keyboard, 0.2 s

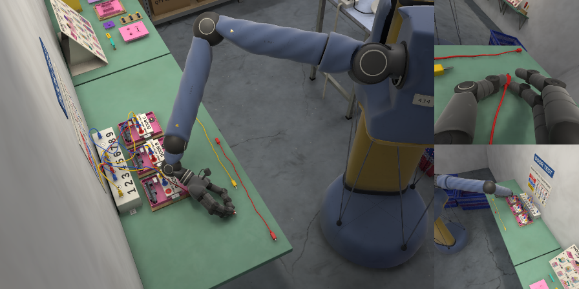R -65 1354 786, 79 41 -46, -29 -42 -86, 8, tips 0 -10 173, 15 26 178, -15 15 177. Base. Camera 1375, -6 78 63, 100 8 0

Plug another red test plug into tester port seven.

> x8 thumb 0 -1 1 middle 0 -1 -1
